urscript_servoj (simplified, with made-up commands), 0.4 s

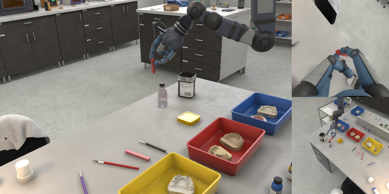R joints 55 -14 135 16 -80 99, 182 -311 251, 34 -56 -76, -94 -24 -24, 54, tips 0 28 101, 12 -2 148, 0 98 141, -13 -2 148. Torso joints 593. Camera 1025 466 600, -64 -64 -41, -69 72 -5
servoj([0.9536, -0.2417, 2.3630, 0.2780, -1.4022, 1.7308])
rq_move(163)
set_thumb([0.000, 0.028, 0.101])
set_index([0.012, -0.002, 0.148])
set_middle([0.000, 0.098, 0.141])
set_ring([-0.013, -0.002, 0.148])
set_torso([0.593])

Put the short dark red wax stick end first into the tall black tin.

servoj([1.2558, -0.3679, 2.4156, 0.0399, -1.3347, 2.3131])
set_thumb([0.000, 0.028, 0.100])
set_index([0.007, -0.002, 0.146])
set_middle([0.000, 0.099, 0.141])
set_ring([-0.007, -0.003, 0.146])
